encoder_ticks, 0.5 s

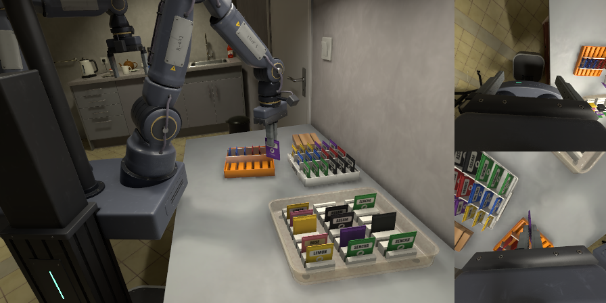R joints 50 6 -9 116 -15 42 79, 216 -503 149, -1 -1 -100, -79 61 0, 5. L joints -42 23 1 83 -15 87 46, 377 -1 381, 0 0 -100, 0 -100 0, 110. Torso joints 565. Base. Camera -605 -508 500, 89 17 -41, 13 -99 -11
2619,2111,1947,3364,1882,2528,2941,5,1570,2314,2064,2997,1877,3043,2570,110,565,0,0,2048

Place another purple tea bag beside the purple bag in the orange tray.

2530,2193,2030,3289,1820,2567,3405,6,1570,2314,2064,2997,1877,3044,2570,110,565,0,0,2048
